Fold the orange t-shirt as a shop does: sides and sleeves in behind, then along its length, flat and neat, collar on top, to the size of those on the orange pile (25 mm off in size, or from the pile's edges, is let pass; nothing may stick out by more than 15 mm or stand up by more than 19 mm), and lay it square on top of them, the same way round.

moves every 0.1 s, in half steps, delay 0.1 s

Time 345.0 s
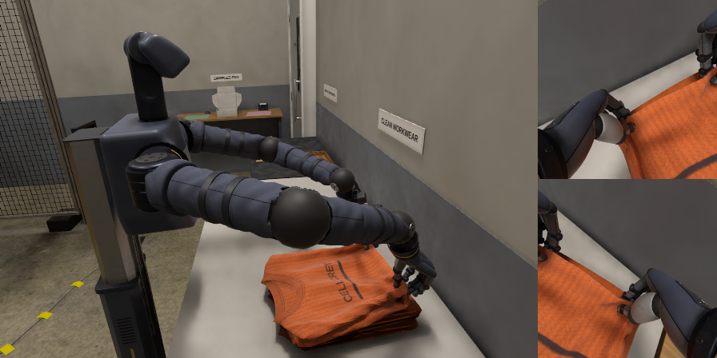C521 R578646425479597513595517525002t518534625i522551626m504550624r488547620l472549610e509563365 L569646470486597481403483485000t517459623i520443626m504444626r487451622l472450609e497585536

R519514506500502503500 L520516504499500502500
R517514504 L519512506500498503500
R517510504499500502500 L517510504
R515508504 L516508503500500500500
R509506502
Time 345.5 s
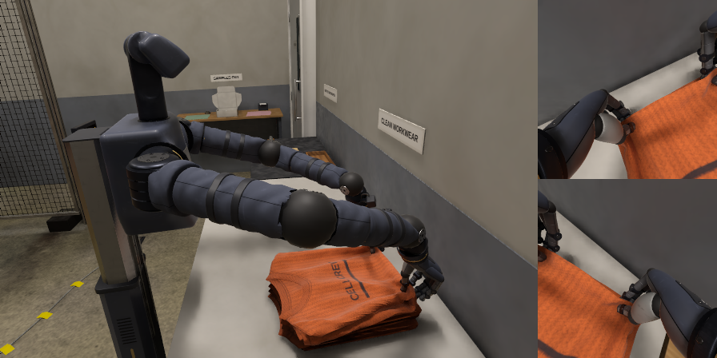C521 R584650426477596512595520525002t518534625i522551626m504550624r488547620l472549610e512566371 L574650471483596480403480485000t517459623i520443626m504444626r487451622l472450609e498586530

R504502501500500500500 L502502501
L500502500500500500500
hold
R500500500 L500500500
hold
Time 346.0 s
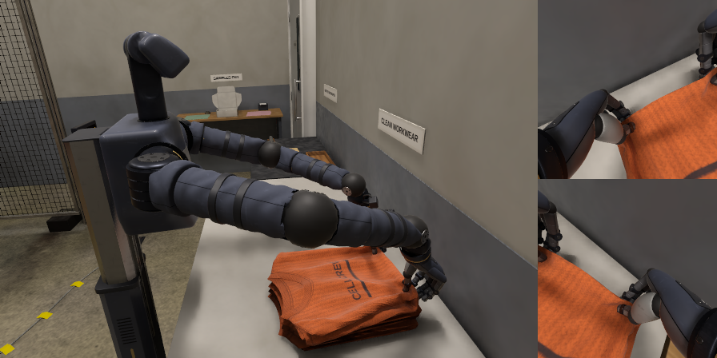C521 R585650427476596512595520525002t518534625i522551626m504550624r488547620l472549610e513567372 L575650471483596480403480485000t517459623i520443626m504444626r487451622l472450609e498587529

R500500500499500502500t500529488i497484493m501497498r500502501l499502500 L502500501t501480491i500516494m500507496r500498500l499497500
Rt498512495i499502500m500509501r500509501l498508501 L503500500500500503500t499497498i501502498m500496499r500492501l497489501
R503500503t497491499i499519500m500520501r499526503l498521501 L505500497502500501500t498516501i501487500m500483500r500481501l499478501
R505500504501500498500t496482500i498522500m500523501r499527501l500525500 L507500498500500497500t498524501i501485499m500486499r500479500l501476500
R505498504503500497500t498478500i498523498m500518500r500520500l501517499 L506498500501500496500t498526501i501481499m500487499
R505498504501500496500t499487500i499513499m500509500 L504498501501500496500t499514501i500490500m500492500r501491499l502491499
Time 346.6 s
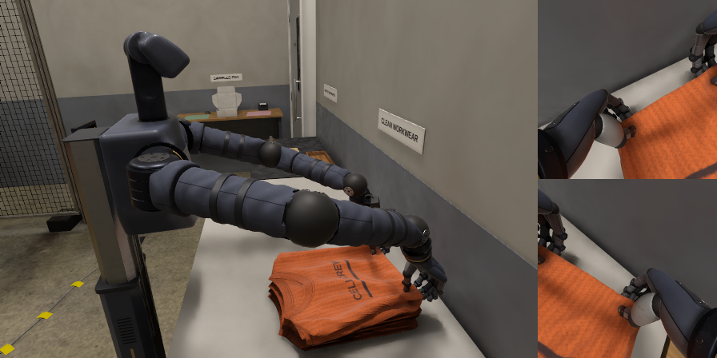C521 R585650427476596512595520525023t516529624i522565626m504568625r487569623l470568611e513568373 L576650471483596480403480485023t516471624i521433626m504432625r487434623l471430610e498587527

R506496502501500496500t500496500i499505499l501505499 L506496500500500494500t500504500r500494500
R504494501501500496500 L507494501501500496500r500496500
R504492501501500496500t500501500i500499500 L504492501501500496500t500498500i500501500
R504488501502500494500t500501500l501501500 L504488498500500494500
R503486503504500495500 L504486498497500495500
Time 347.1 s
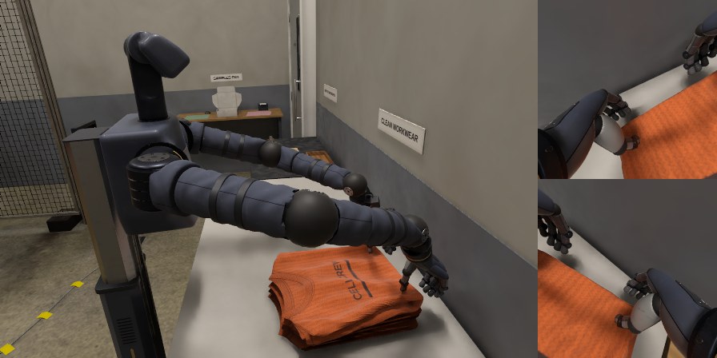C521 R587649428480597513595516525046t515516624i521577625m504577625r487577621l472578609e513567372 L578649471487597481402484485045t515483624i521423626m504424625r487424622l473421609e498586528

R500486506505500497500 L503486497497500495500
R498488509505500497500 L502488494497500495500
R495488509507500495500 L501488490495500493500
R494492510511500493500 L498492487493502489500e500498516
R490496512511498493500 L496496486493502489500
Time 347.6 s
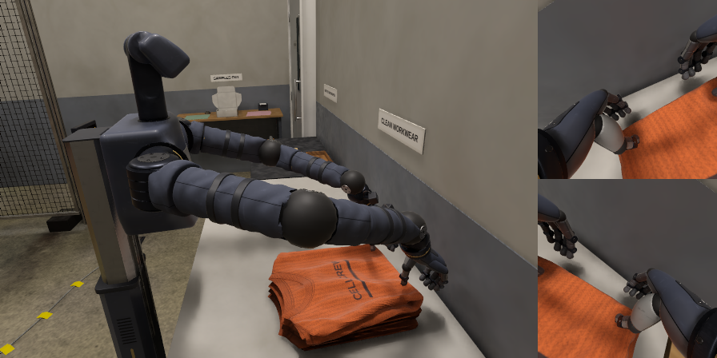C521 R587646429484597517596512526045t515517624i521576625m504577625r487577621l473579609e512566370 L579646470492597478402488485044t515483624i521424625m504424625r487423622l473421609e498586530

R488500514510498495500 L494498485492502491500
R488500511508498496500 L493502486492502494500
R489502509508498496500 L492502488494502495500
R489502509505498497500 L493504489497502495500
R490504505503498497500 L495506490
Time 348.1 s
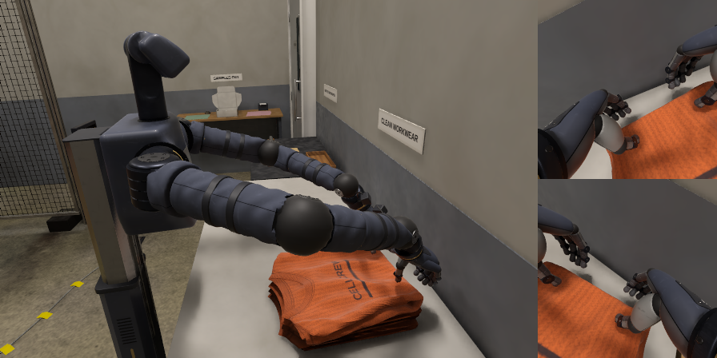C521 R584645433489596526596504528045t515517624i521576625m504577625r487577621l473579609e510567366 L578645465500596472401496488044t515483624i521424625m504424625r487423622l473421609e497587534

R495504503 L497504495
R499504502 L497502497
R499502502
hold
hold
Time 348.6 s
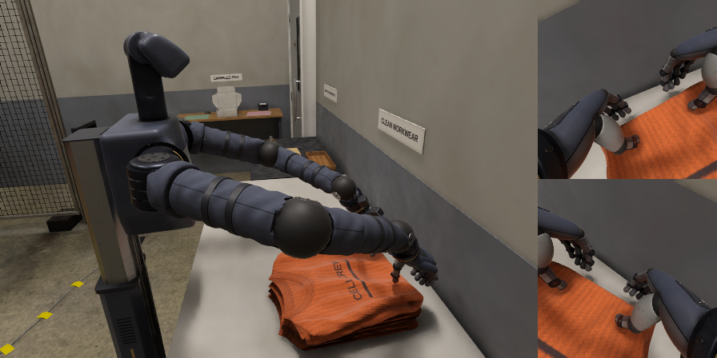C521 R583646434490596527596502529045t515517624i521576625m504577625r487577621l473579609e509568366 L577646464501596471401498489044t515483624i521424625m504424625r487423622l473421609e497588533

L500500500
hold
R500502500 L500502500500500497500
R500508500501502498500 L500506500
R500510500503502497500 L499510502501500496500
R500510500502500494500e500498500 L498512499500500494500
R497510500 L498512499500500494500
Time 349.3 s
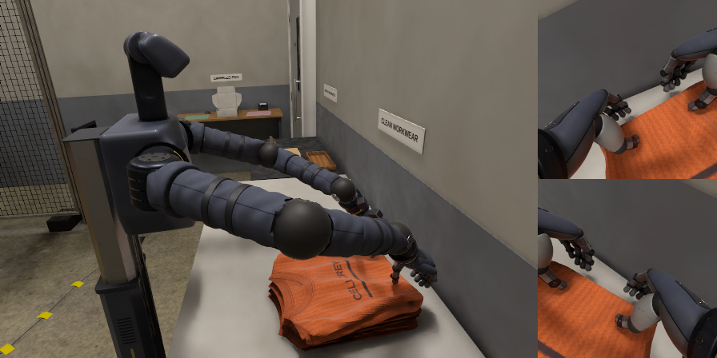C521 R583648434491596528596501528045t515517624i521576625m504577625r487577621l473579609e509568366 L577648464503596471401500489044t515483624i521424625m504424625r487423622l473421609e496589534

R499510502 L498510499
R499512502 L499510502
R500512500 L499512502
R498512499 L500512500
R500510500 L500510500
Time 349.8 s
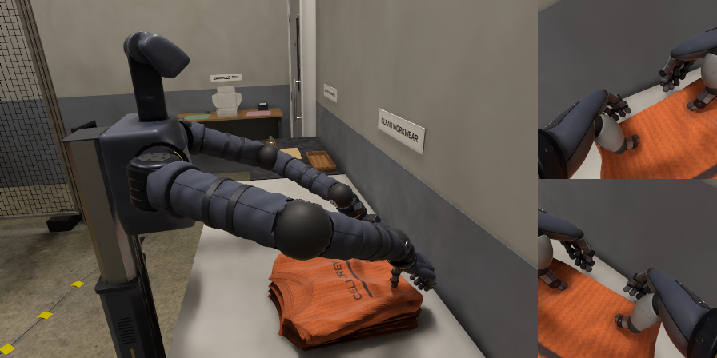C521 R583651434493596529596499529045t515517624i521576625m504577625r487577621l473579609e510569366 L577651464505596471401502488044t515483624i521424625m504424625r487423622l473421609e496591534

R500510500 L500510500
R500512500 L500512500
R500512500 L500514500
R500500500 L500500500
hold
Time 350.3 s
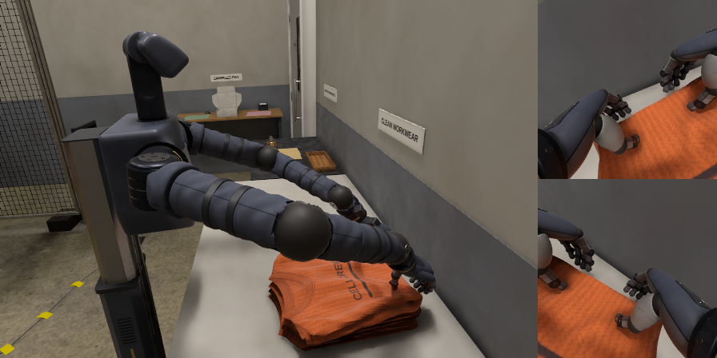C521 R583653434493596529596499528044t515518624i521576625m504577625r487577621l473579609e510570367 L577652464506596471401502489043t516482624i521424625m504424625r487423622l473421609e495592533

Lt499502501
hold
hold
hold
L501504498
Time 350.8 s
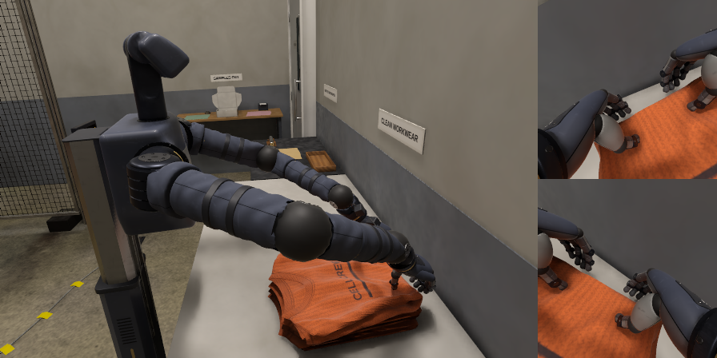C521 R583652434493596529596499528044t515518624i521576625m504577625r487577621l473579609e510570367 L577652464505596471401502489043t515482625i521424625m504424625r487423622l473421609e495592533

R500504500t499499500 Lt499502500
Rt499499501 L498506499
R500506500
Rt498499501 L501506498
L501506498t499502500
R500508500
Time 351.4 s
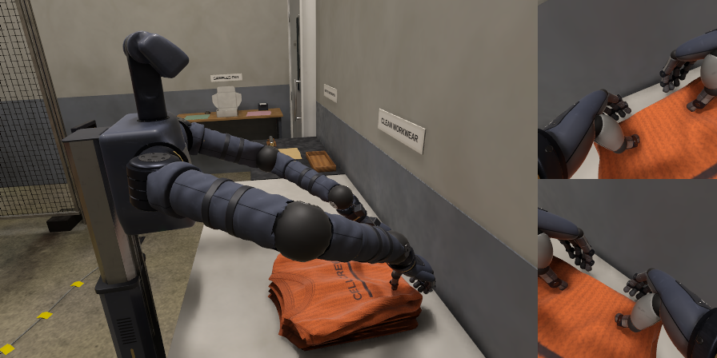C521 R583652434493596529596499528044t515518625i521576625m504577625r487577621l473579609e510570367 L577652464505596471401502489043t515482625i521424625m504424625r487423622l473421609e495592533

Rt499498500
hold
Rt499498499
hold
L500506500499500502500t499502500
R503508500499500504500t499498500 L501508498499500507500
R504510501497500510500 L503510500499500510500
R504510501497500513500 L503510500500500513500
R503510500497500513500 L503510500498500514500
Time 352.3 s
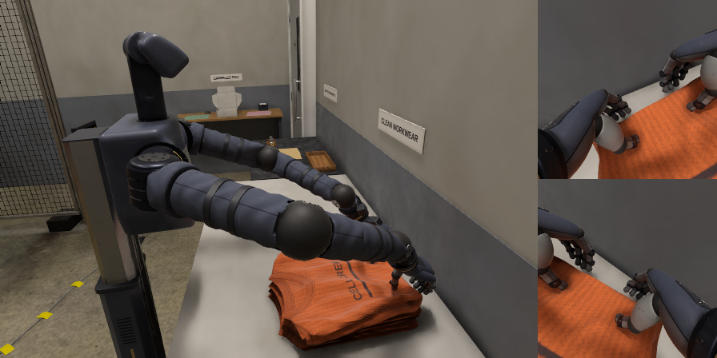C521 R583653434489595528596503528045t515517624i521576625m504577625r487577621l473579609e511570368 L577653464501596470401498489043t515482624i521424625m504424625r487423622l473421609e496592531

R503510500495500512500 L503508500498500514500
R502508501495500512500t498498501 L503508500500500513500
hold
Lt499503500
R498506499 L498504499
